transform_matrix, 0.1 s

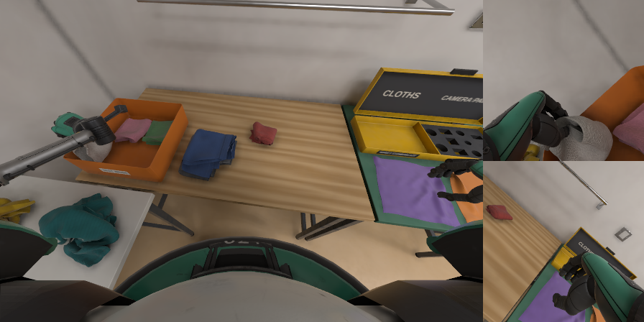R 265 -505 198, 25 0 -97, 97 -1 25, 35, tips 15 22 124, 21 72 126, 4 72 125, -12 72 122, -28 74 109. L 489 565 146, 21 52 -83, -32 -76 -56, 5, tips 10 -35 124, 21 -55 126, 4 -56 126, -13 -53 123, -27 -49 109. Base. Head 0 54. Camera 92 0 573, 54 0 -84, 0 -100 0
right matrix: 0.005 0.967 0.253 0.265 1.000 -0.005 0.002 -0.505 0.003 0.253 -0.967 0.198; gripper: 0.035; thumb: 0.015 0.022 0.124; index: 0.021 0.072 0.126; middle: 0.004 0.072 0.125; ring: -0.012 0.072 0.122; little: -0.028 0.074 0.109
left matrix: 0.926 -0.317 0.207 0.489 -0.378 -0.763 0.524 0.565 -0.008 -0.563 -0.826 0.146; gripper: 0.005; thumb: 0.010 -0.035 0.124; index: 0.021 -0.055 0.126; middle: 0.004 -0.056 0.126; ring: -0.013 -0.053 0.123; little: -0.027 -0.049 0.109
base: 0.000 0.000 0.000
head: -0.001 0.948

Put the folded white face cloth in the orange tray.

right matrix: 0.002 0.968 0.252 0.265 1.000 -0.004 0.004 -0.506 0.005 0.252 -0.968 0.198; thumb: 0.015 0.021 0.124
left matrix: 0.932 -0.308 0.190 0.489 -0.362 -0.776 0.517 0.559 -0.012 -0.550 -0.835 0.138; gripper: 0.000; thumb: 0.018 -0.062 0.113; index: 0.020 -0.039 0.119; middle: 0.004 -0.047 0.122; ring: -0.012 -0.048 0.120
